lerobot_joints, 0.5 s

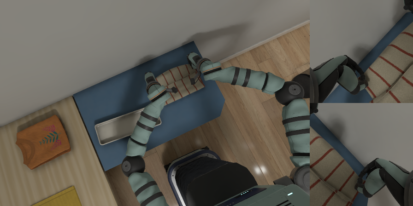R joints 87 44 -77 77 67 -66 83, 692 -129 841, 8 0 -100, 100 2 8, 0, tips 14 31 90, 16 42 92, 5 37 54. L joints 72 28 -46 73 53 -87 78, 687 81 840, 8 0 -100, -100 -2 -8, 0, tips 15 -31 90, 16 -42 91, 5 -37 53. Torso joints 176. Base. Camera 425 177 1845, 16 -7 -99, -41 -91 0
{"right_j1.pos": 87.1, "right_j2.pos": 44.1, "right_j3.pos": -76.7, "right_j4.pos": 76.6, "right_j5.pos": 67.0, "right_j6.pos": -66.4, "right_j7.pos": 82.6, "right_grip.pos": 0, "right_thumb_x.pos": 14.5, "right_thumb_y.pos": 31.4, "right_thumb_z.pos": 90.0, "right_index_x.pos": 16.3, "right_index_y.pos": 42.0, "right_index_z.pos": 91.7, "right_middle_x.pos": 5.5, "right_middle_y.pos": 36.7, "right_middle_z.pos": 54.1, "left_j1.pos": 72.4, "left_j2.pos": 27.7, "left_j3.pos": -45.6, "left_j4.pos": 73.4, "left_j5.pos": 52.8, "left_j6.pos": -87.4, "left_j7.pos": 77.9, "left_grip.pos": 0, "left_thumb_x.pos": 14.6, "left_thumb_y.pos": -31.4, "left_thumb_z.pos": 90.0, "left_index_x.pos": 16.1, "left_index_y.pos": -41.9, "left_index_z.pos": 91.5, "left_middle_x.pos": 5.4, "left_middle_y.pos": -36.9, "left_middle_z.pos": 53.5, "t1.pos": 176.3, "forward.pos": 0.0, "left.pos": 0.0, "turn_left.pos": 0.0}

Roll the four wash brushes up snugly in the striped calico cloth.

{"right_j1.pos": 87.1, "right_j2.pos": 48.7, "right_j3.pos": -76.3, "right_j4.pos": 86.7, "right_j5.pos": 69.3, "right_j6.pos": -72.1, "right_j7.pos": 88.2, "right_grip.pos": 0, "right_thumb_x.pos": 15.4, "right_thumb_y.pos": 40.4, "right_thumb_z.pos": 85.2, "right_index_x.pos": 18.1, "right_index_y.pos": 32.3, "right_index_z.pos": 84.8, "right_middle_x.pos": 5.5, "right_middle_y.pos": 37.7, "right_middle_z.pos": 52.7, "left_j1.pos": 69.8, "left_j2.pos": 30.0, "left_j3.pos": -43.8, "left_j4.pos": 83.5, "left_j5.pos": 57.3, "left_j6.pos": -97.0, "left_j7.pos": 83.7, "left_grip.pos": 0, "left_thumb_x.pos": 15.5, "left_thumb_y.pos": -40.0, "left_thumb_z.pos": 85.9, "left_index_x.pos": 18.1, "left_index_y.pos": -33.4, "left_index_z.pos": 85.6, "left_middle_x.pos": 5.4, "left_middle_y.pos": -37.6, "left_middle_z.pos": 52.6, "t1.pos": 176.3, "forward.pos": 0.1, "left.pos": 0.0, "turn_left.pos": 0.0}
